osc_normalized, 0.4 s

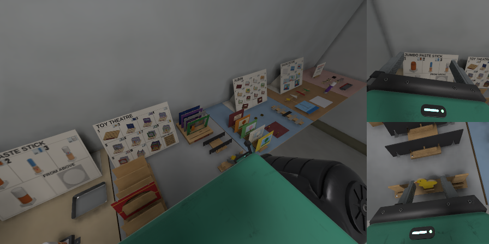R 278 -483 45, 60 -2 -80, -2 -100 1, 60. L 467 517 483, 95 -11 -29, -13 -99 -5, 110. Base. Head -30 46. Camera 121 -40 730, 60 -35 -72, -50 -86 0

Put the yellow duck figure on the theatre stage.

[-0.003, -0.001, 0.004, 0.000, 0.000, 0.000, 0.01, 0.000, 0.000, 0.000, 0.000, 0.000, 0.000, -1.00, 0.000, 0.000, 0.000, 0.000, 0.000]
